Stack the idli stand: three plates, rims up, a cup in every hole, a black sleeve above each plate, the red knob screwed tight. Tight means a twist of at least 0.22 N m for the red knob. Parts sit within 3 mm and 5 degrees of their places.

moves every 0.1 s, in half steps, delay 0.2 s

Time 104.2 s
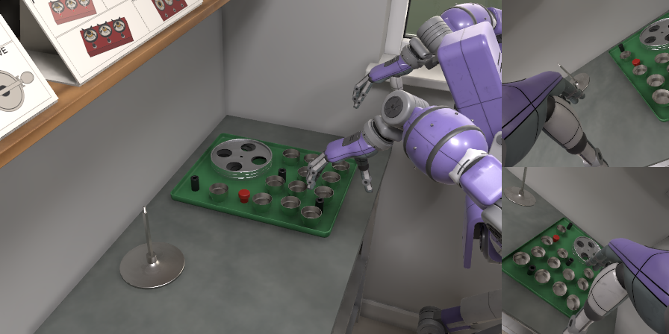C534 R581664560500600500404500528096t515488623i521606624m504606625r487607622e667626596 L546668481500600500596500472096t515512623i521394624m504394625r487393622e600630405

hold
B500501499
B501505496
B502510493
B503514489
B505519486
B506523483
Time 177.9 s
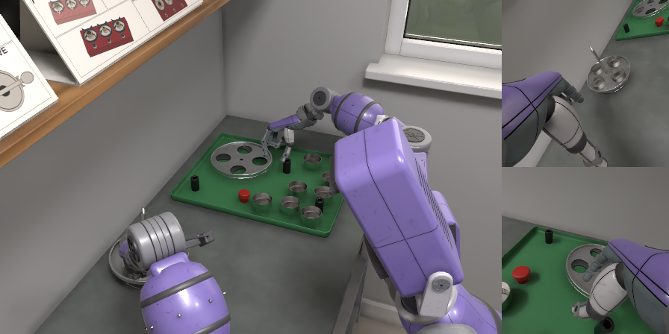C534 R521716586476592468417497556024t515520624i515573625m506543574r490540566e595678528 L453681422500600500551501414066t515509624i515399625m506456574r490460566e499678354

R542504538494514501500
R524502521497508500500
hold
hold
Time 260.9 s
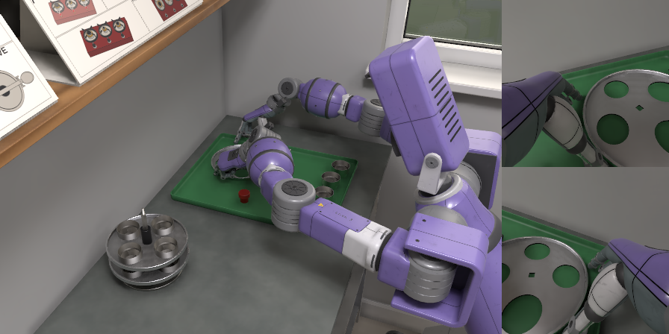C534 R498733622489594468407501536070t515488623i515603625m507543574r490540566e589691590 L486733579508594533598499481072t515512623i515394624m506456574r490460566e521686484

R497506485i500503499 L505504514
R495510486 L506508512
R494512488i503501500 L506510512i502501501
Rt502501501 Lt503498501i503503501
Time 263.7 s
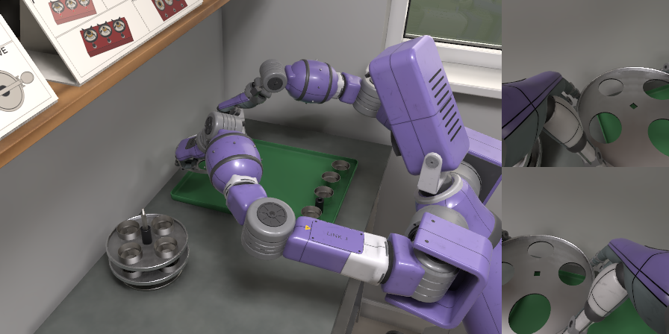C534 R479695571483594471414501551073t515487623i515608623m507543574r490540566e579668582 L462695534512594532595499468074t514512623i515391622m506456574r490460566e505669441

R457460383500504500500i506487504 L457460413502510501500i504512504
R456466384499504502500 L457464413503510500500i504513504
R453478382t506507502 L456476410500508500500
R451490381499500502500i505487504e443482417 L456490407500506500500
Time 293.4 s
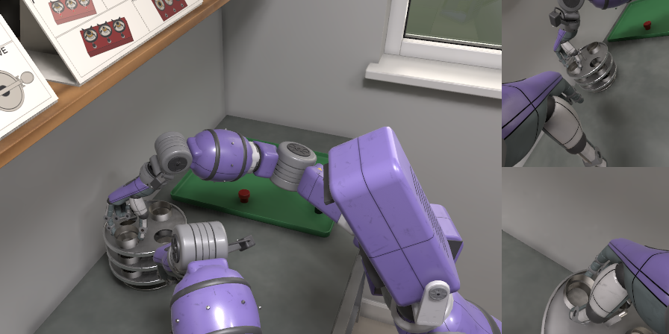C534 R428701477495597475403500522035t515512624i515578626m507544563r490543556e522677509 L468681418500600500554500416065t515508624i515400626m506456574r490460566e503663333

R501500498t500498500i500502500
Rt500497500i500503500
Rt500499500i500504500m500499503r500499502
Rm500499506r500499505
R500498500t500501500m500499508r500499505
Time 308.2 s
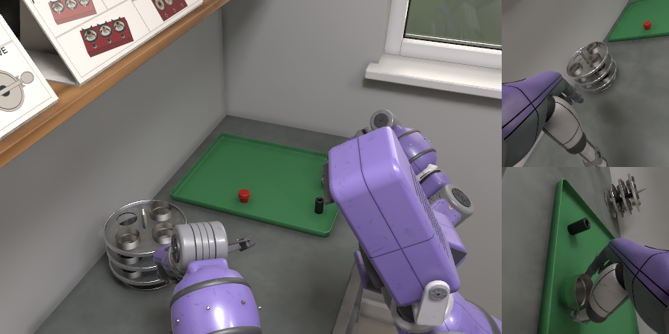C534 R557726569472588537420500440031t515515624i515577625m507544567r490541559e618707508 L468681418500600500554500416065t515508624i515400626m506456574r490460566e503663333

R468418483m500500497r500501498
R439434468
R416456455500498500500
R403468449m500501499r500501499
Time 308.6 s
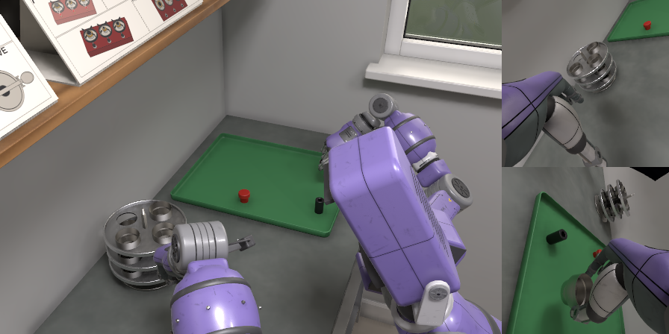C534 R547710564472588537420500440031t515515624i515578625m507544564r490542557e617701512 L468681418500600500554500416065t515508624i515400626m506456574r490460566e503663333

R403472449500498500500e466492524
R403474449
R403474449500496503500
R405474449
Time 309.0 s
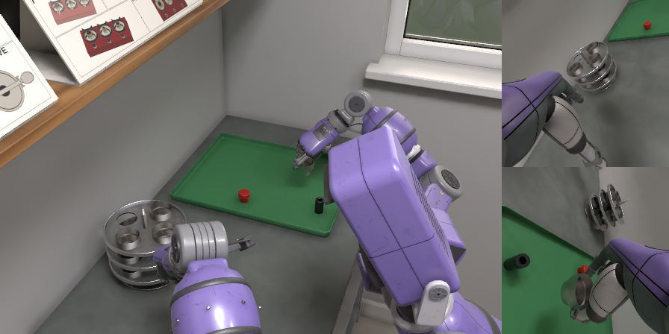C534 R529705554472589537421500439031t515515624i515578625m507545563r490543556e610698517 L468681418500600500554500416065t515508624i515400626m506456574r490460566e503663333

R405474449
R404474448500498500500e439474529
R404474448500496500500e429476529
R403472449e425476525
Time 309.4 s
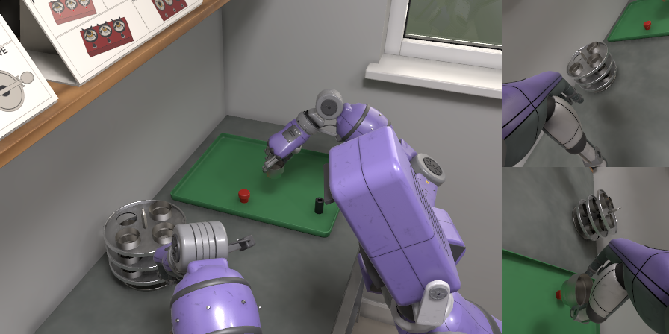C534 R509699542471589536422500437031t515515624i515578625m507545563r490543556e599693522 L468681418500600500554500416065t515508624i515400626m506456574r490460566e503663333

R404472450
R405472449499498502500
R405474449
R404474448502496501500
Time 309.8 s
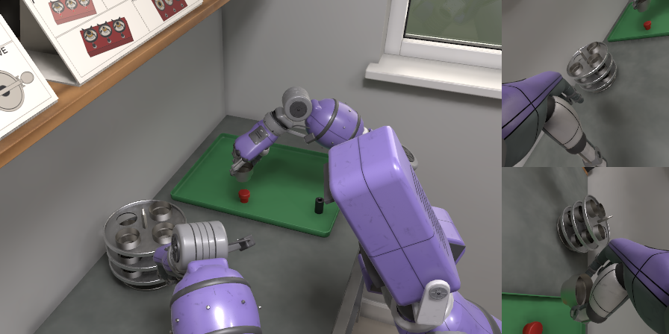C534 R488693531470589536423500436031t515515624i515578625m507545563r490543556e581687527 L468681418500600500554500416065t515508624i515400626m506456574r490460566e503663333

R401474448
R403476449
R404478450499498502500
R404482448
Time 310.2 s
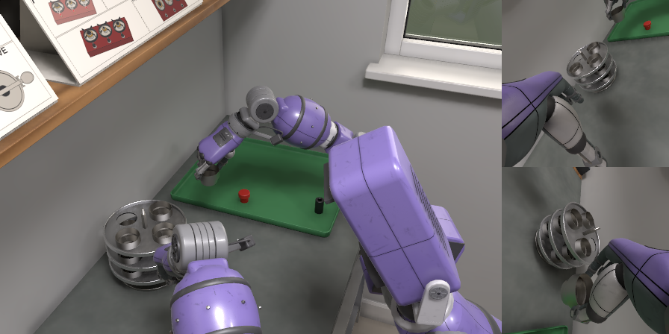C534 R467688520470589535424500435031t515515624i515578625m507545563r490543556e561681527 L468681418500600500554500416065t515508624i515400626m506456574r490460566e503663333

R401490445502498501500e408476471
R401498445502498501500e412476467
R401502445e414480461
R405512449e424486458
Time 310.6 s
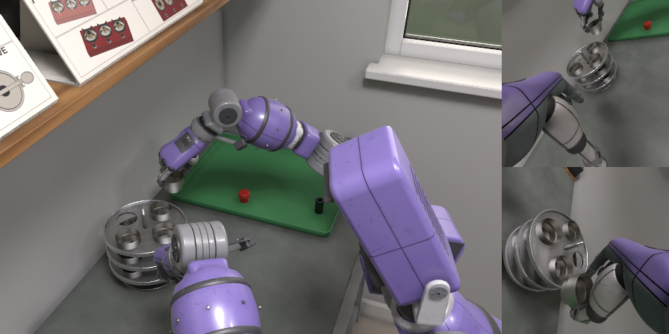C534 R446686508469589535425500434031t515515624i515578625m507545563r490543556e540676520 L468681418500600500554500416065t515508624i515400626m506456574r490460566e503663333

R410518453
R430518463
R456516475
R477508487
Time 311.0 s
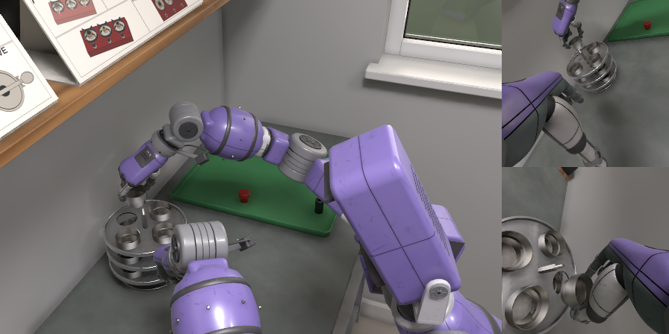C534 R426689497469589535425500434031t515515624i515578625m507545563r490543556e525674511 L468681418500600500554500416065t515508624i515400626m506456574r490460566e503663333

hold
hold
hold
hold
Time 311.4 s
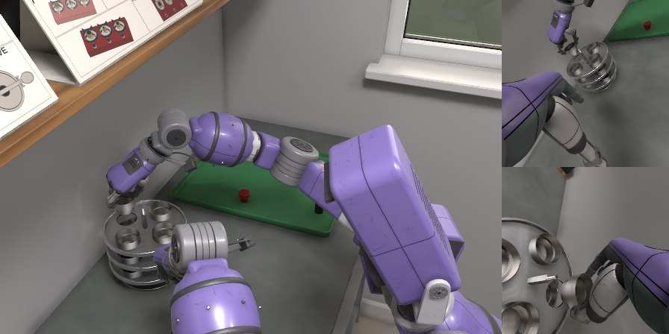C534 R424690496469588535425500433031t515515624i515578625m507545563r490543556e523674509 L468681418500600500554500416065t515508624i515400626m506456574r490460566e503663333

R500520500
R500538500
R502542501
R500534500t501509499i501491499
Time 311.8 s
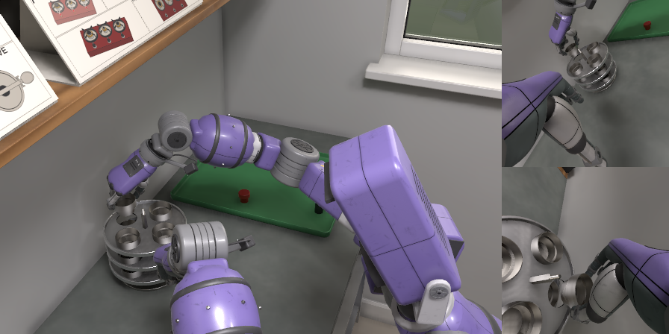C534 R424695496469588535425500433031t515515624i515578625m507545563r490543556e523676510 L468681418500600500554500416065t515508624i515400626m506456574r490460566e503663333

R500530500t500503500i500497500
R500526500t500499500i500501500
R500516500t500499500i500501500
R500506500t500498500i500502500
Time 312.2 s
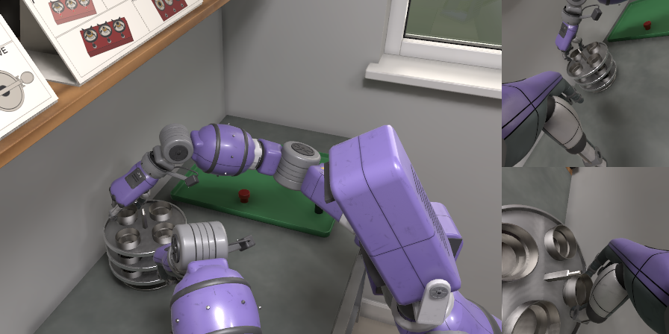C534 R425701496469588535425500434033t515514624i515579625m507545563r490543556e525679511 L468681418500600500554500416065t515508624i515400626m506456574r490460566e503663333

Rt500498500i500502500
Rt500496500i500503500
Rt500497500m500499503r500499502
Rm500499506r500498506
R500496500m500498507r500497507
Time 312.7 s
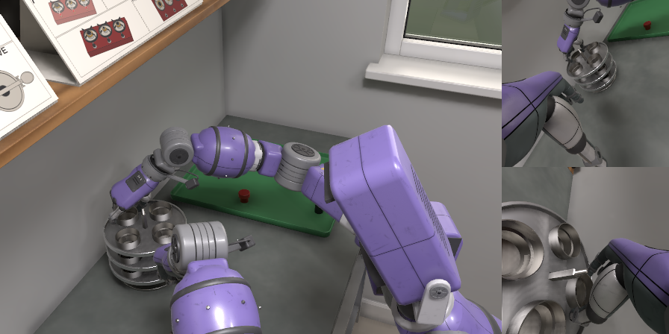C534 R425701496469588535425500433038t514510624i515582625m507545564r490543556e525679511 L468681418500600500554500416065t515508624i515400626m506456574r490460566e503663333

R500478500m500499507r500498506
R503458500t500504500i500497500m500500506r500499505
R518446506496504499500t500509500i500495500e507476501
R538444517491508498500t500510500e523474513
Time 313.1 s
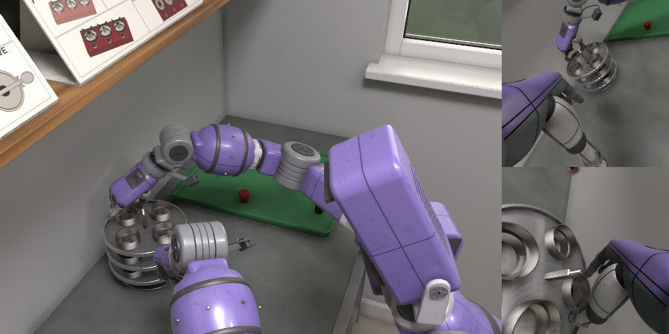C534 R425697496469588535425500433038t515510624i515582625m507543572r490540564e524677511 L468681418500600500554500416065t515508624i515400626m506456574r490460566e503663333

R565470528487514497500t500504500i500495500
R583500534481520495500t500503500i500495500
R593516540478522496500t501500500i500497500
R596524542478522496500t501506499i501493499m500500498r500500499
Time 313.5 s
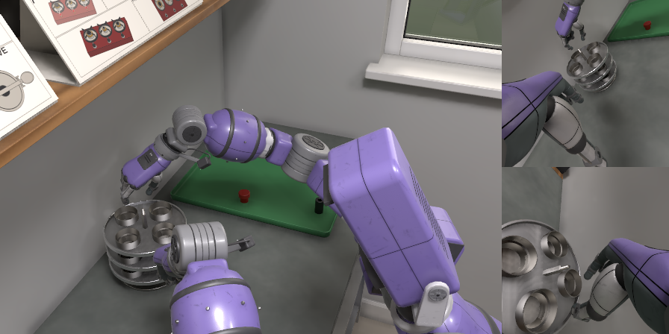C534 R437690501473592529419495441027t515518624i515576625m507544574r490540566e534676517 L468681418500600500554500416065t515508624i515400626m506456574r490460566e503663333

R596524540478522496500t501500500i500499500m499500500r500500501
R596524540477522494500t500504499i500495499m500500499r500500499
R596524540478522493500t500499500i500502500m500500501r500500501
R595522541479522494500i500501500
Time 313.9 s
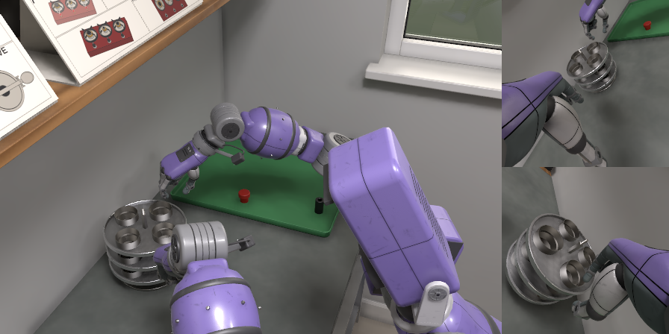C534 R458696509480596517410489457022t515521624i515572625m506544574r490540566e555681525 L468681418500600500554500416065t515508624i515400626m506456574r490460566e503663333

R595522541478522496500
R598522541477522494500
R598522541477520494500
R595524541478520496500e594520487
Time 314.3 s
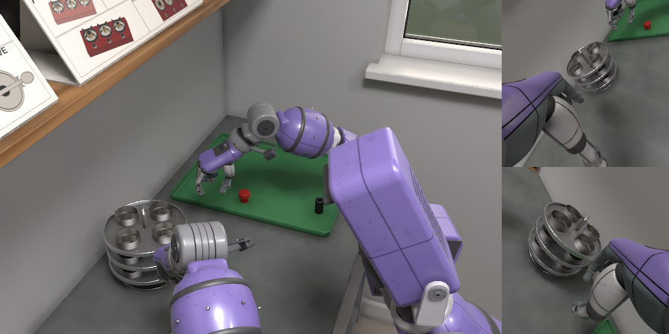C534 R479700518485599504404487474022t515521624i515573625m506544574r490540566e576685527 L468681418500600500554500416065t515508624i515400626m506456574r490460566e503663333

R595524541479522494500e585526483
R596524540478522493500e583526476
R596524540478522496500e581520472
R596524540478522496500e576520468
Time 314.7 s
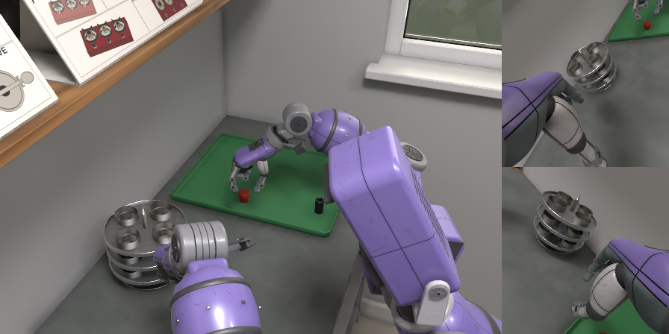C534 R500705526489599490401488492023t515521624i515573625m506544574r490540566e596689524 L468681418500600500554500416065t515508624i515400626m506456574r490460566e503663333

R598522541479522494500e567518466
R596524542479520494500e561520464
R595524541478520496500e557516463
R596524540478522496500e547516466
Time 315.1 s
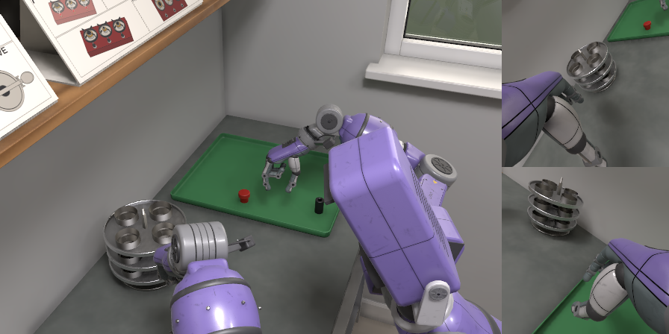C534 R523711536489596475401492512023t515521624i515573625m506544574r490540566e611694516 L468681418500600500554500416065t515508624i515400626m506456574r490460566e503663333

R590522538479520494500
R580520534482518494500
R565516528487514495500
R550512521490510497500
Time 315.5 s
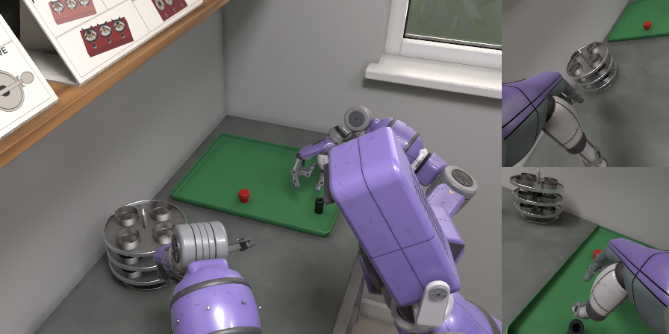C534 R540715543488592464403497526023t515521624i515573625m506544574r490540566e621696509 L468681418500600500554500416065t515508624i515400626m506456574r490460566e503663333

R527508511494506498500
R508502503
hold
hold
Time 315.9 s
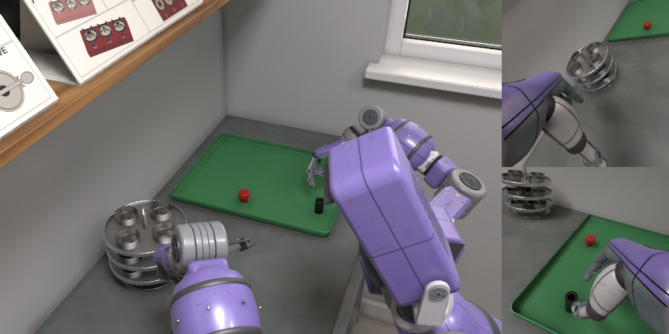C534 R546717545487591460405500531023t515521624i515573625m506544574r490540566e623697508 L468681418500600500554500416065t515508624i515400626m506456574r490460566e503663333

R496514492
R494530482
R493536479
R494536482t500501500i500498500
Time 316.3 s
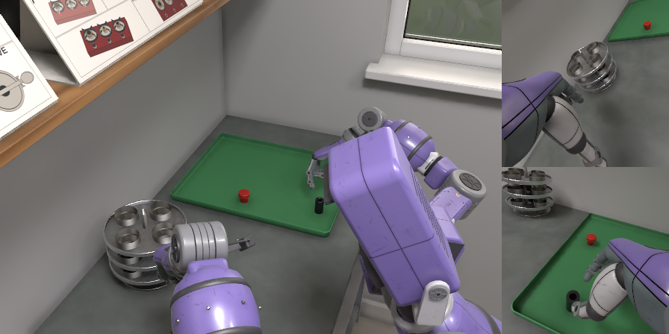C534 R546720544487591460405500531023t515521624i515573625m506544574r490540566e624698506 L468681418500600500554500416065t515508624i515400626m506456574r490460566e503663333

R497534490t500507500i500493500
R500528497t500511500i500489500
R500514500t499510500i500489500
Rt500501500i500499500
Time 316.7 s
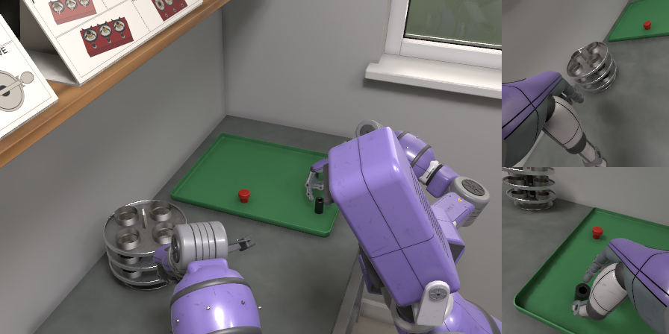C534 R545727541487591460405500531014t515526624i515567625m506544574r490540566e625701504 L468681418500600500554500416065t515508624i515400626m506456574r490460566e503663333

R500500500t500502499i500496499m500500499r500500499
Rt501507498i501492497m500500497r500500497
Rt501509498i502490497
Rt501509498m500500497r500500497
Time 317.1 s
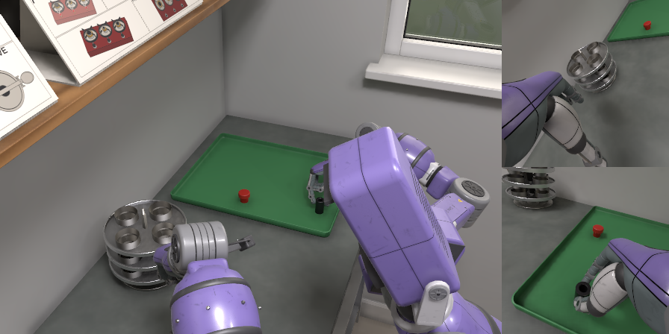C534 R545727541487591460405500531009t515529624i515563625m507544573r490540565e625701504 L468681418500600500554500416065t515508624i515400626m506456574r490460566e503663333

Rt501510498i501491498m500500497r500500497
Rm500500497
R500496500m500500497r500500497
R500478500
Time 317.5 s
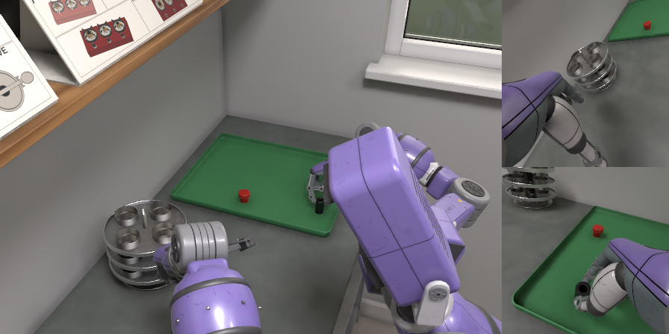C534 R545727541487591460405500531008t515530624i515562625m507544569r490540561e625701504 L468681418500600500554500416065t515508624i515400626m506456574r490460566e503663333

R497454500t501510497i502490497m500500497r500501497e493490509
R487432495e488482516
R470420487e486466522
R443432473m500500497r500501498e476466527
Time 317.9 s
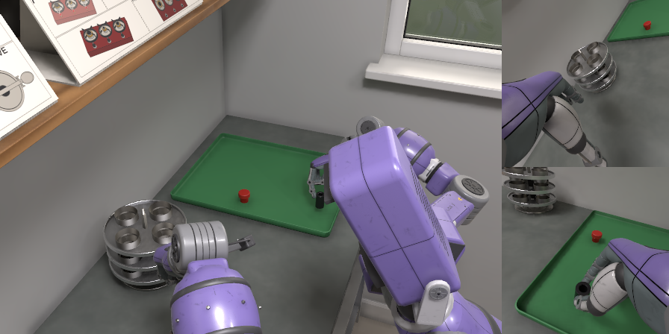C534 R544718541487591460405500531008t515530624i516562625m507544566r490541558e624698506 L468681418500600500554500416065t515508624i515400626m506456574r490460566e503663333

R418452461
R406462457
R405470456m500501499r500501499
R402470456
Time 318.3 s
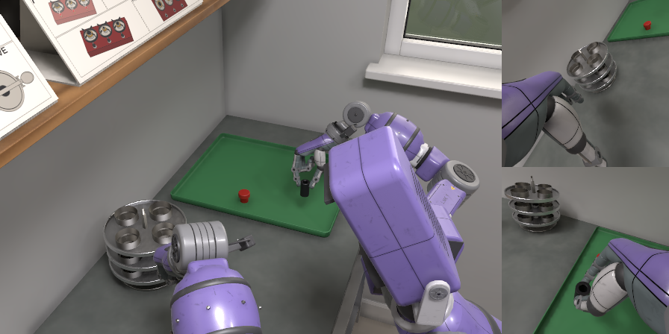C534 R526706532488591460405501531008t515530624i516562625m507544563r490542556e617691513 L468681418500600500554500416065t515508624i515400626m506456574r490460566e503663333

R402470456e438478537
R403468455e430486537
R403468455
R402468456500502503500
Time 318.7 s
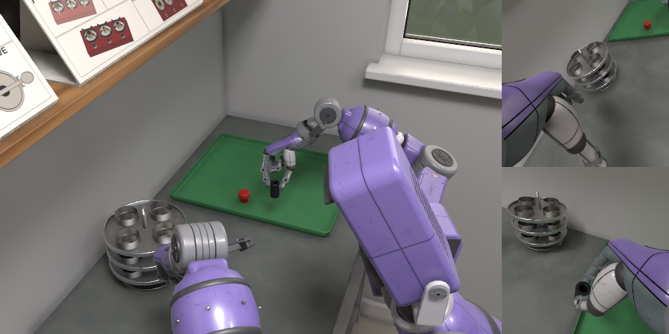C534 R508700524488591460405501530009t515530624i516562625m507545563r490543556e604686521 L468681418500600500554500416065t515508624i515400626m506456574r490460566e503663333

R404470458
R405470456
R405470456
R405470456
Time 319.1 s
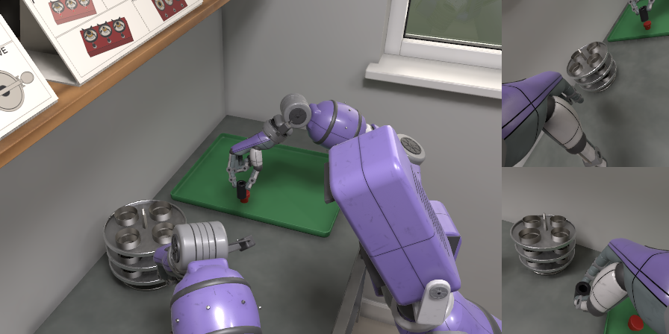C534 R487693514487591460405500531009t515530624i516562625m507545563r490543556e584682527 L468681418500600500554500416065t515508624i515400626m506456574r490460566e503663333

R402468454
R402468456
R404470458
R405470456
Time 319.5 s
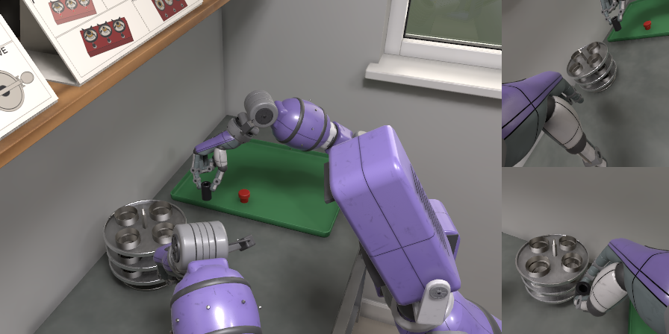C534 R466686504487591460405500531009t515530624i516562625m507545563r490543556e560681526 L468681418500600500554500416065t515508624i515400626m506456574r490460566e503663333

R405468456e396484464 Le500502500
R408470456e405478459
R415474459e415478456
R438492472e442490467
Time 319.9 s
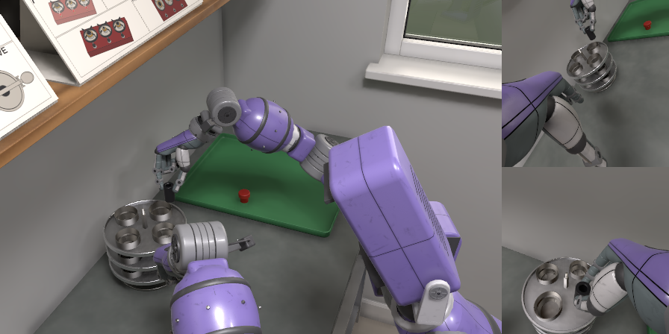C534 R446680494487591460405500531008t515530624i516562625m507545563r490543556e537678519 L468681418500600500554500416065t515508624i515400626m506456574r490460566e503663333

R460504484e466494478
R482506494
hold
hold
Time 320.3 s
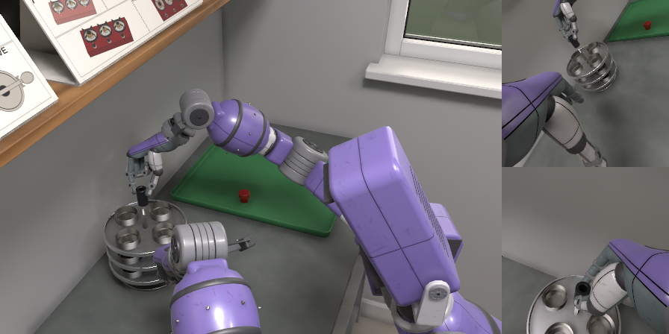C534 R436679490487591460405500531008t515530624i516562625m507545563r490543556e528677513 L468681418500600500554500416065t515508624i515400626m506456574r490460566e503663333

hold
R499502502
hold
R500506500
R501518498
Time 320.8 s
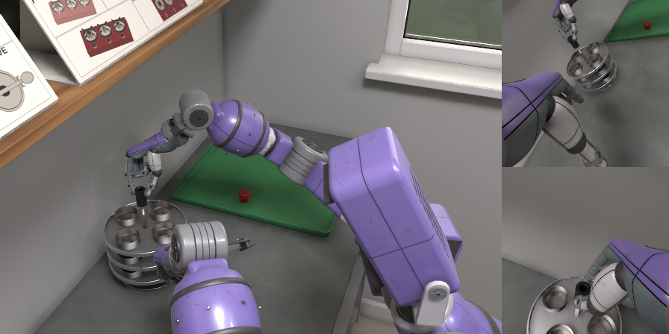C534 R436679490486591460405500531008t515530624i516562625m507545563r490543556e528677514 L468681418500600500554500416065t515508624i515400626m506456574r490460566e503663333

R500526500
R500526500
R500526500
R500528500
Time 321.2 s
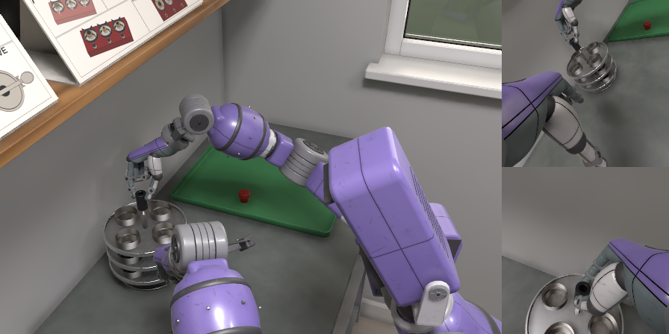C534 R436683490486591460405500531008t515530624i516562625m507545563r490543556e529679515 L468681418500600500554500416065t515508624i515400626m506456574r490460566e503663333

R500532500
R500540500
R500542500t501505499i501495499
R500536500t499500500i500499500
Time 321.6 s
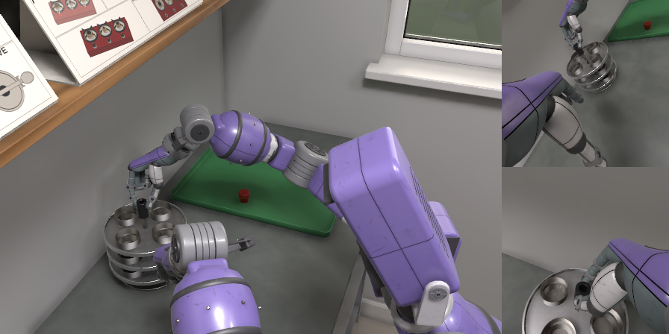C534 R436690490486591460405500531008t515530624i516562625m507545563r490543556e532682516 L468681418500600500554500416065t515508624i515400626m506456574r490460566e503663333

R500522500t500499500i500501500
R500510500t500498500i500502500
R500502500t500498500i500502500
Rt500497500i500503500
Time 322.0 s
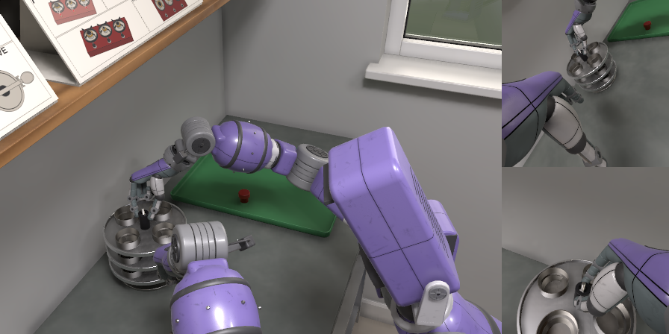C534 R436696490486591460405500531011t515528624i516564626m507545563r490543556e533684517 L468681418500600500554500416065t515508624i515400626m506456574r490460566e503663333

R502492504t500493500i500508500m500499504r500499504
R504474511i499507500m500499506r500498506
R505458519m500500506r500497507
R509446527i499502500m499500506r500499506
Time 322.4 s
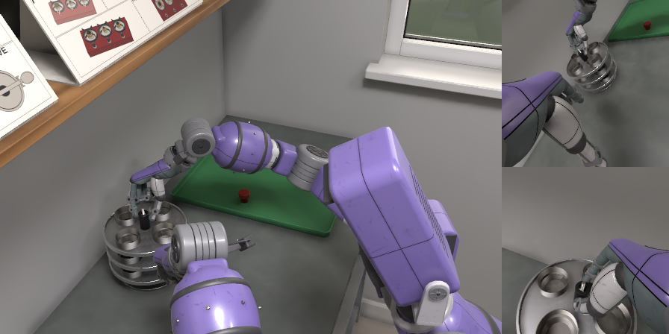C534 R436695490487591460405500531018t515524624i516570626m507544565r490542558e533683517 L468681418500600500554500416065t515508624i515400626m506456574r490460566e503663333

R511446529m499500505r500500504
R510460523m500499504e498480499
R505476517m500500502r500500501e500486500
Rm500500502r500500501e499494502
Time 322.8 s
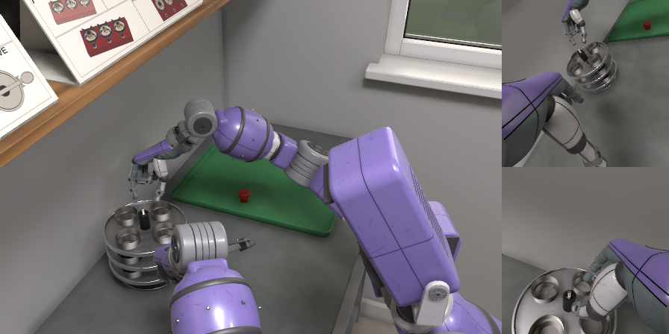C534 R438684496486591460405500531022t515521624i515573626m506544572r490540565e532679516 L468681418500600500554500416065t515508624i515400626m506456574r490460566e503663333

hold
hold
hold
R505498491504488501500t500494501i500505500
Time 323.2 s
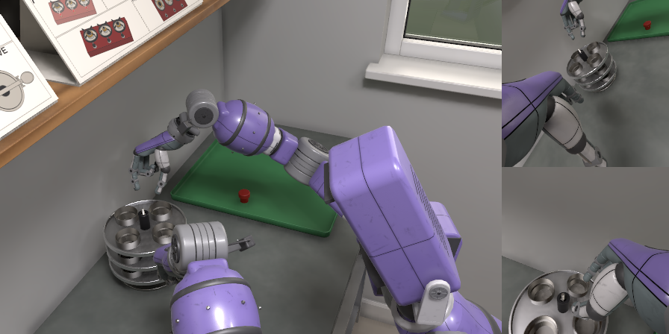C534 R439682497487591460405500531023t515521624i515573626m506543574r490540566e532679516 L468681418500600500554500416065t515508624i515400626m506456574r490460566e503663333

R509498482512476501500t500489501i500511500
R512500479514470501500t500488500i500512500
R510502477514468501500
R511504476516466502500
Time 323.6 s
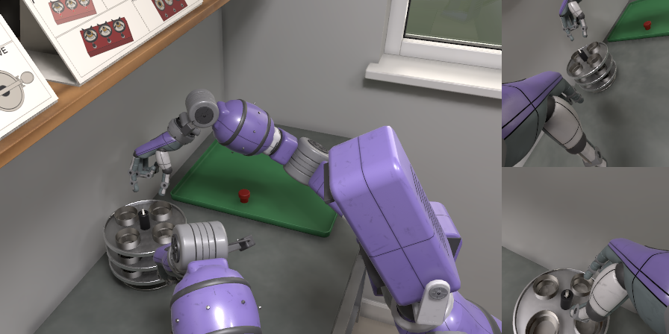C534 R440682494491593465402497517036t515512625i515583626m506544574r490540566e531679516 L468681418500600500554500416065t515508624i515400626m506456574r490460566e503663333

R511506476516466502500t500498500
R512508479516468502500
R512508479514468501500
R512510479514466501500
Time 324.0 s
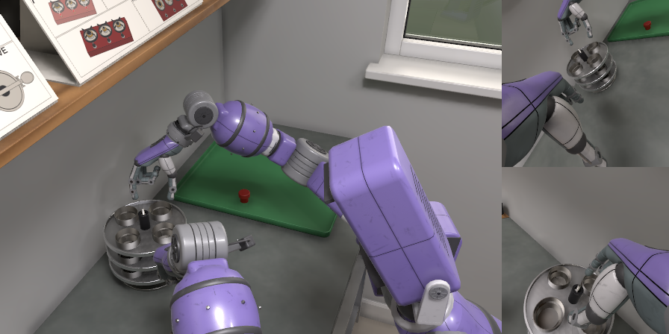C534 R443684490497597475400495492042t515507624i515586626m506544574r490540566e530679515 L468681418500600500554500416065t515508624i515400626m506456574r490460566e503663333

R509512479516468502500
R509512479516468502500e494496498
R512514479516466502500e497496498
R510514480514466501500
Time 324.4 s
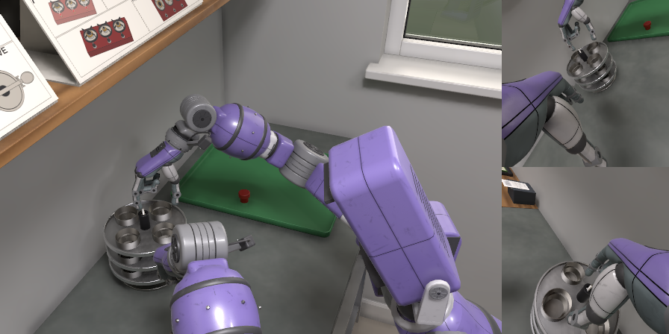C534 R446686485500599488407496464043t515507624i515586626m506544574r490540566e529679514 L468681418500600500554500416065t515508624i515400626m506456574r490460566e503663333

R509516482514468501500
R509516482513472503500
R508514486512476501500
R506508492507486501500
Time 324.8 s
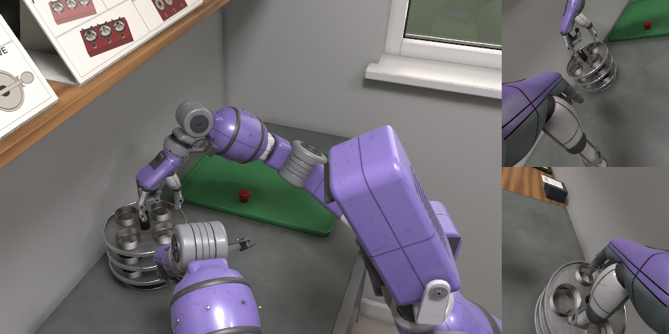C534 R448689482500600497416499445043t515507624i515586626m506544574r490540566e528679514 L468681418500600500554500416065t515508624i515400626m506456574r490460566e503663333

hold
hold
hold
R500516500
R499532502498498499500
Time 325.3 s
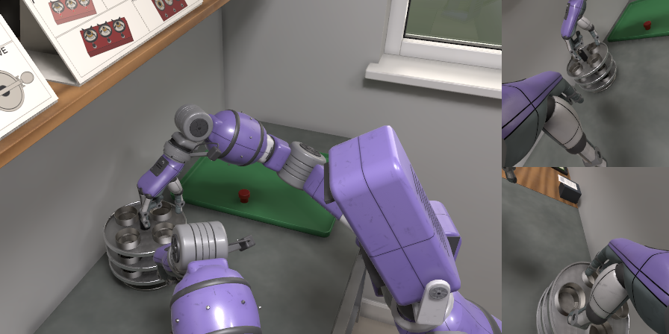C534 R449691481500600500420500440043t515507624i515586626m506544574r490540566e527680513 L468681418500600500554500416065t515508624i515400626m506456574r490460566e503663333

R500538503
R502536501t500502500i500498500
R500532500t500508500i500493500
R500524500t500512500i500489500
